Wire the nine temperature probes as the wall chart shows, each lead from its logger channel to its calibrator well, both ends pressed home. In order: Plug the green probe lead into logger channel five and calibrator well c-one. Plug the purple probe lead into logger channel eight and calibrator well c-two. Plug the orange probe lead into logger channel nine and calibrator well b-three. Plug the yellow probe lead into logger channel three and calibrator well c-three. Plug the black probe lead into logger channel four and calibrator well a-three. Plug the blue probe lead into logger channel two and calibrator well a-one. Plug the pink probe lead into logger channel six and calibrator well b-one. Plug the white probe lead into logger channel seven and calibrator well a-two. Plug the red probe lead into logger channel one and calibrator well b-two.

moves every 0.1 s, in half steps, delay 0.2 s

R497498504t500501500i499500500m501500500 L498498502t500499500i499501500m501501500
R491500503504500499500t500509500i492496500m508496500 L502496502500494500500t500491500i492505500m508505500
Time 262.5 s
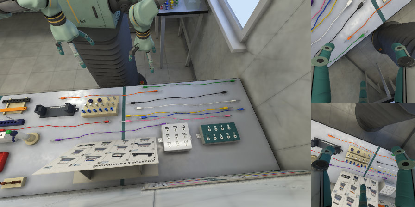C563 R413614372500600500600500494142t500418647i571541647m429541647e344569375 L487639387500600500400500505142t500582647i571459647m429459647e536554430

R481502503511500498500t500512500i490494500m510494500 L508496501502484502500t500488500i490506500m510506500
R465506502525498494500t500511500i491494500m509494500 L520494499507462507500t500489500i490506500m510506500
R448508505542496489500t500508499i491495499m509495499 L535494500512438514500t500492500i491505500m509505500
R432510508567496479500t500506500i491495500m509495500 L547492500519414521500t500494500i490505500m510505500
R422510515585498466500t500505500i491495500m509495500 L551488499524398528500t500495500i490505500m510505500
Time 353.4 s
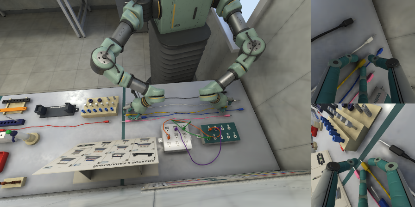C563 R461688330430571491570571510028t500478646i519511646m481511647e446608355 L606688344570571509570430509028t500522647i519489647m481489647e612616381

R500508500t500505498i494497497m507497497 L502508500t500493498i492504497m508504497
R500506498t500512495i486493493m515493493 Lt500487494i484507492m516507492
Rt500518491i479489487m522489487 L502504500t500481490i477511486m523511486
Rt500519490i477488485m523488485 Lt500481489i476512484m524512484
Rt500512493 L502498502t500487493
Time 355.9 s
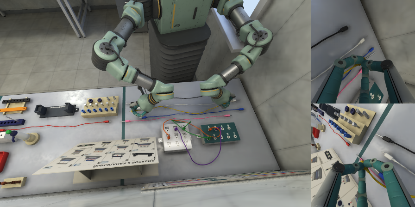C563 R471674327433574494574567506003t500494640i511503643m489503643e453596352 L603675343570571509570430509000t500503638i510500643m489501642e611604380

Lt500501503m499499503
hold
Rt500504498i474494483 Lt500497501i497502501m503502501
Lt500495500i496503500m505503500
Ri474494482 Lt500495500i495503500m506503500
Lt500495499i494503499m506503499
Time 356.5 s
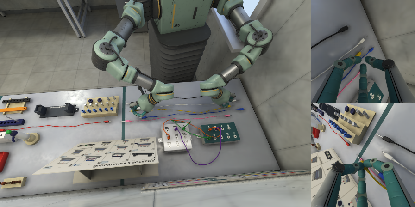C563 R471674327433574494574567506003t500494640i511503643m490503643e453596352 L603675343570571509570430509011t500514647i511493647m488493647e611604380

Rm526494483 Lt500509500i508495500m492495500
Rt500503498 Lt500513500i512493499m488493499
hold
Rm526494482 Li507496500
Rt500503499
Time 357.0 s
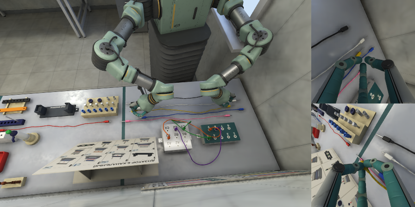C563 R471674327433574494574567506003t500494640i511503643m489503643e453596352 L603675343570571509570430509013t500516647i512493647m488493647e611604380

hold
Ri473494481 L502500500
L505504495
L506506491500496500500
Rm527495482 L504506490500486500500
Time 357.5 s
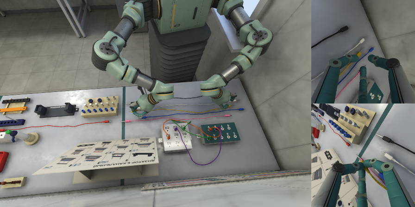C563 R471674327433574494574567506003t500494641i511503643m489503643e453596352 L603675343570571509570430509028t500522647i519489646m481489646e611604380

Rt500502499 L503504492500474500500
L503504494500464500500
Rm527494481 L503504494498458500500
L505504495498456500500
Ri472494480 L505504495498458500500
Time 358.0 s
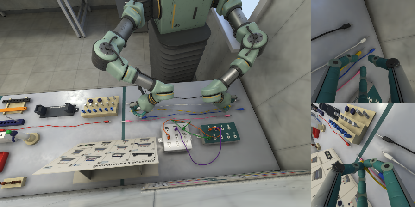C563 R471674327433574494574567506003t500494641i511503643m490503643e453596352 L604676341568571519568429518028t500522647i519489646m481489646e607607379

L505504497500464500500
Rt500501500 L504508499500474500500
Rm528495481 L506512499500486500500
L508512501
L506508503
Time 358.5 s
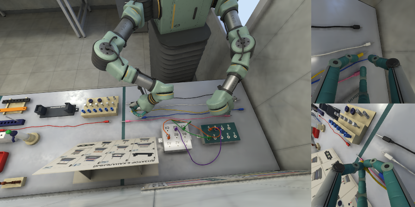C563 R471674327433574494574567506003t500494641i511503643m489503643e453596352 L604678340560571538560429538028t500522647i519489646m481489646e597611378

hold
hold
Rm528495480
Rt500501500
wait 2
L501494506
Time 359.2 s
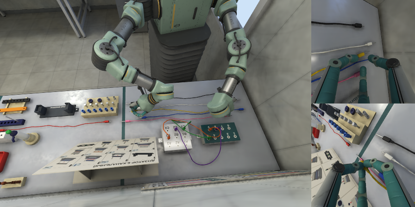C563 R471674327433574494574567506003t500494641i511503643m490503643e453596352 L605680339559571539559429539028t500522647i519489646m481489646e595614378

hold
Rt499500500
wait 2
L507502509500506500500
Ri471495480 L514506515498512500500
Rt500500501 L519512520498520500500
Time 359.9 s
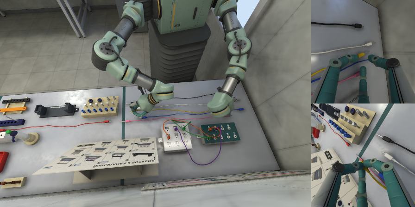C563 R471674327433574494574567506003t500493641i511503643m490503643e453596352 L605680339559571539559429539028t500522647i519489646m481489646e596613378

R501496504 L523514522498524500500
Rm528496481 L523522522500522502500
L523524518500514502500
L520526516
Rt500499500 L512520510
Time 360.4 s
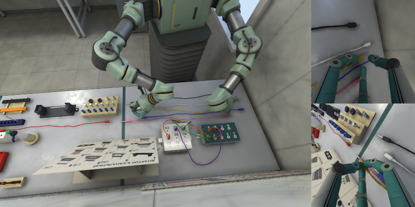C563 R471674327433574494574567506003t500493642i511503643m490503643e453596352 L609684343564571529564430530028t500522647i519489646m481489646e606612379

L506512511
L502504513
Rt500499501 L499500518
L497498520
L495502517
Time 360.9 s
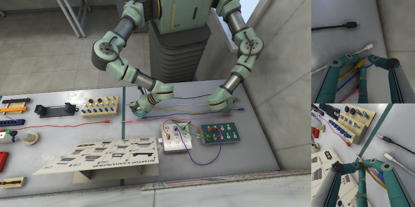C563 R471674327433574494574567506004t500493641i511503643m490503643e453596352 L611688345564571529565430529028t500522647i519489646m481489646e609615380

L498506512
L499508504
L502510500t500497500i498501500m503502500
Lt500494498i493503498m506503498
Rm528497481 L504508501t500488495i485507493m514507493
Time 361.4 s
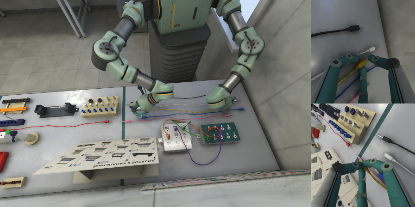C563 R471674327433574494574567506004t500492642i511503643m489503643e453596352 L610689347564571529565430530027t500522647i519491646m481490646e610614380

Lt500482491i477510487m522510487
Lt500481489i476511484m523512484
Lt500486493i478509486m522510486
R502494502
R504488501 Lt500490495
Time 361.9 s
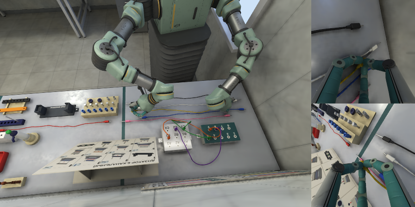C563 R471674327433574494574567506004t500492642i511503643m490503643e453596352 L611690346564571529565430530004t500507640i511498642m488497642e610616381

R510478500 Lt500490494i478509485m523509485
R525466496 L502500502500500500500
R540456491
R564450485499502496500
R581446477498502487500
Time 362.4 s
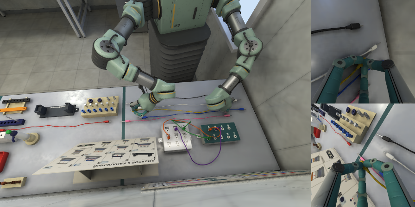C563 R474670327433574494574567506004t500492642i511503643m490503643e454594352 L611690346565571529564429530003t500507641i511498643m489497643e610616381

R602444473499504473500
R615442467499506461500 L499498504
R626444465496510453500 L497490504
R628446463497510449500e532504493 L494476501
R630452464497510449500i471496480 L488456498
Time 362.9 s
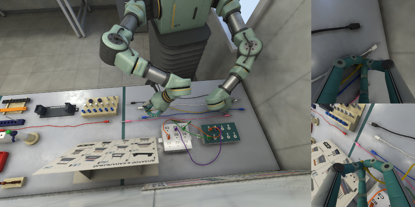C563 R495659320446584495584554503004t500492642i511503643m490503643e464587350 L611690346565571529564429530003t500506641i511498643m489497643e609616380

R630456466497508447500 L482436499500502502500t500491495i477508485
R632458464495510446500m528497482 L469416501496506511500i478505486
R630462464495510446500 L459402503492510523500i478503487m520508486
R628466463494510450500 L440398508488512532500e539424509
R589478477496506465500 L452428510492508525500
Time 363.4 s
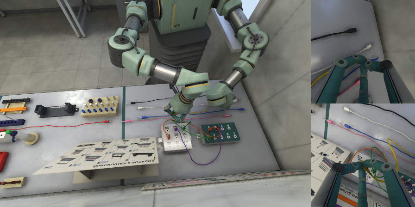C563 R525650312484599495599516495004t500492642i511503643m489503643e472587348 L606679345562573526568432529000t500501638i511504641m491498642e610607380

R544490489 L472464509496504513500m520509486
Lt500515509i504488505m494494504
Rt500499501 Lt500510509
Lt500510508
Rm528498482 Lt500501503m497497502
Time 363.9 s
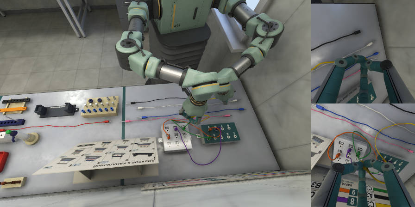C563 R540646307503600494600497491004t500492642i511503643m489503643e478590347 L599668346553582520577443528002t500503640i512501644m489496644e616596381

Lt500496501i501499501
Lt500495500
Ri472496480 Lt500495500
Lt500493496i490506495m511506495
Rt500501499 Lt500498500i498501500m502501500
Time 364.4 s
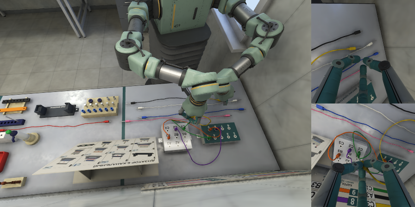C563 R540647307503600494600497491005t500491643i511503643m490503643e477590347 L599668346553582520577443528011t500507647i514492647m485492647e616596381

Li496502500m504502500
R504486503 L497486506m502501502
R508474501500500498500 L494472509500500502500i496502500
R523462496499502494500 L482456523497502506500i496502500m504502500
R540458491498502487500i472496481 L465452539496504510500i495503500m506503500
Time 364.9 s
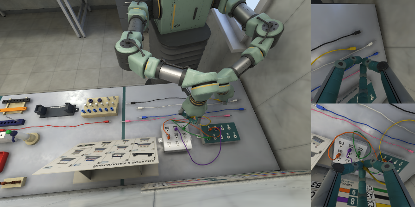C563 R540646307503600494600497491005t500491642i511503643m490503643e477590347 L598667346553582520577443528003t500505647i510494647m490494647e616596381

R567462485497504479500 L441458561496506513500m506503499
R589472479499504473500 L423470580495508515500t500497498i496502497m505503497
R608486472498506467500 L411482590495508517500t500495497i494503496m506504496e496482501
R620494466496506463500 L411490590495508517500m506503496
R624512467495508459500 L419498581t500495498
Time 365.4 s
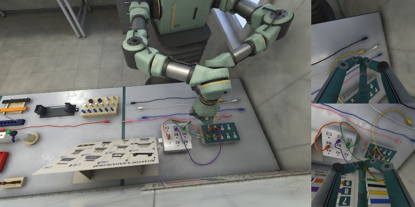C563 R551639304514599493598486489005t500491642i511503643m490503643e484588347 L589659356548587516582450527000t500506647i508496648m492496648e617586383

R622532466495508457500 L433500570499502508500
R604564473495508457500 L448502552
R581592477495508459500 L463500536t500496498
R553610487496508463500 L480500523
R530610491497506469500 Lm505503497
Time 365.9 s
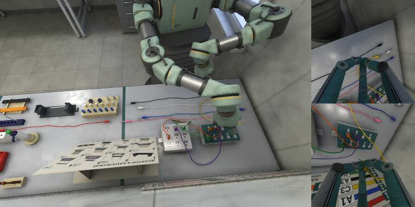C563 R578643296542590490589457484005t500491642i511503643m490503643e500599348 L572659372541591511587458525000t500505647i508495647m493495647e612583382

R515598496497504479500 L497498506
R506582501e506556511 L500498502
R503560505e515536509 Lt500497498
R501544504t500513493i477490485m523490485e515524509
R499526504e513516506 Li495503498
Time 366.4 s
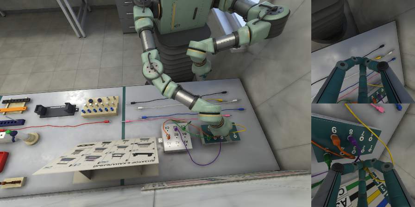C563 R586668293559579486577439482005t500491642i511503643m490503643e500618350 L569659375540591512587458525000t500505647i508495647m493495647e610582381

Rt500512493
Rt500511494i476490484m524490484 Lm505502497
R499496504 Li495502497
hold
Rt500511493i475489483m525489483 Lt500497498
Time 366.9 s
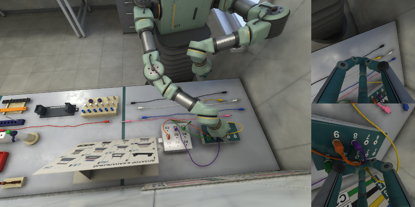C563 R586673293559579486577439482002t500495641i511503643m489502644e500621350 L569659375540591512587458525000t500505647i508495647m493495647e610582381

hold
Li496502498m504502498
L500500502
hold
hold
hold
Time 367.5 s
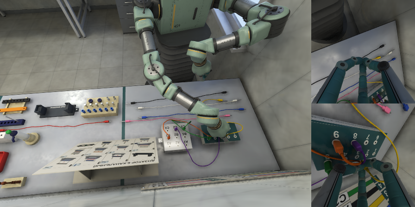C563 R587673293559579486577439482002t500495641i511502644m489502644e500621350 L569659375540591512587458525000t500505646i507495647m493495647e610583381

R496502501
R492506501
R492506501
R495504503
R499504504
R499508504
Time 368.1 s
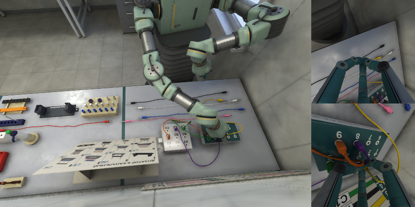C563 R586674293559579486577439482002t500495641i511502644m489502644e500622350 L569659375540591512587458525000t500505646i507495647m493495647e610583381

R499508504 Lt500498498
R500510502
L500498500
L500498500
hold
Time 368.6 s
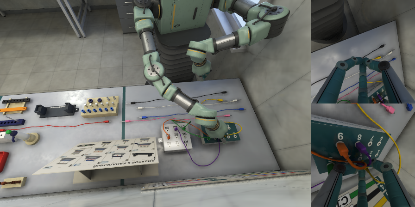C563 R586675293559579486577439482002t500496641i511503644m489502644e500623351 L569659375540591512587458525000t500506646i507495647m493495647e610583381

hold
R499512504
R499520504
R499520504
hold
